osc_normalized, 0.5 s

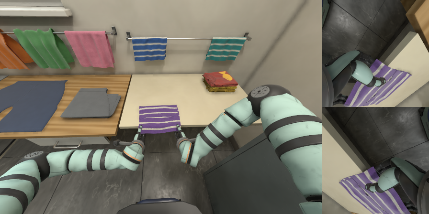R 509 -117 747, 99 14 -4, -4 -1 -100, 26, tips 13 18 105, 18 57 105, 4 56 106. L 507 81 749, 99 -14 -2, 2 0 100, 34, tips 12 -15 104, 18 -61 105, 4 -63 105. Base. Head -3 34. Camera 204 -4 1271, 67 -4 -74, -5 -100 1

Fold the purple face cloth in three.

[-0.004, 0.001, -0.013, 0.000, 0.015, 0.000, 0.87, 0.001, 0.057, 0.001, 0.000, -0.054, 0.001, 0.000, -0.058, 0.001, -0.002, 0.001, -0.019, 0.000, 0.015, 0.000, 0.52, 0.000, -0.035, 0.000, 0.000, 0.039, 0.000, 0.000, 0.048, 0.000, 0.000, 0.000, 0.000, 0.000, 0.000]
